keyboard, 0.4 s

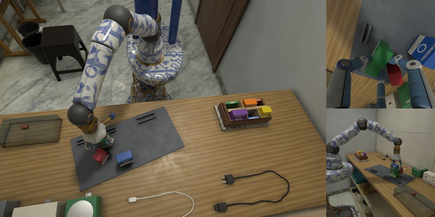R -225 739 252, 0 100 0, 30 0 -95, 39, tips 0 -30 146, 22 14 145, -21 14 146. Base. Camera 1610, 5 87 50, 100 -6 0

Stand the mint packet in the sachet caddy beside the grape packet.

> r11 x16 index 1 0 1 middle 0 -2 0
